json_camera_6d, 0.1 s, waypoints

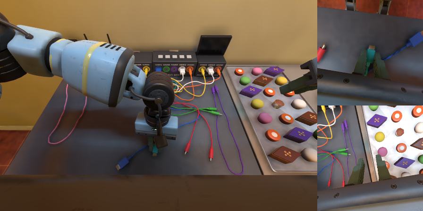R 346 -42 330, -1 25 97, 100 0 1, 27. L -10 135 412, -4 81 58, -99 -11 8, 17. Base. Head 0 55. Camera 430, 0 -57 -82
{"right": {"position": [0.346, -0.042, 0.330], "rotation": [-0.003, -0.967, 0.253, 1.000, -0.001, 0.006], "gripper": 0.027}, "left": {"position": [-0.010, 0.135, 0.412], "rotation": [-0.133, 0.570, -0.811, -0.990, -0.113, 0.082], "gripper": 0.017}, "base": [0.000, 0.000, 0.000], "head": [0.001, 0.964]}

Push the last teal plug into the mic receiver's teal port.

{"right": {"position": [0.346, -0.042, 0.330], "rotation": [-0.003, -0.969, 0.249, 1.000, -0.002, 0.005], "gripper": 0.027}, "left": {"position": [-0.010, 0.107, 0.371], "rotation": [-0.128, 0.577, -0.807, -0.991, -0.108, 0.079], "gripper": 0.000}, "base": [0.000, -0.001, 0.000], "head": [0.001, 0.963]}
